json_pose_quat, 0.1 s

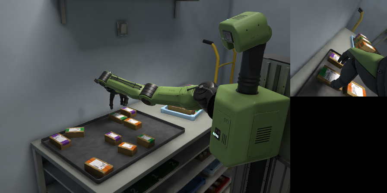R 299 -777 863, 4 -8 -100, -87 -49 0, 69, tips 15 6 125, 21 90 126, 4 91 125, -12 91 122. Base. Camera 618 622 1438, -32 -89 -34, -94 33 2
{"arm": {"position": [0.299, -0.777, 0.863], "rotation": [0.023, 0.862, -0.505, 0.037], "gripper": 0.069, "thumb": [0.015, 0.006, 0.125], "index": [0.021, 0.090, 0.126], "middle": [0.004, 0.091, 0.125], "ring": [-0.012, 0.091, 0.122]}, "base": [0.000, 0.000, 0.000]}

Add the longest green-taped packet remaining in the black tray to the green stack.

{"arm": {"position": [0.298, -0.777, 0.827], "rotation": [0.022, 0.862, -0.505, 0.035], "gripper": 0.072, "thumb": [0.015, 0.003, 0.125], "middle": [0.004, 0.090, 0.125]}}
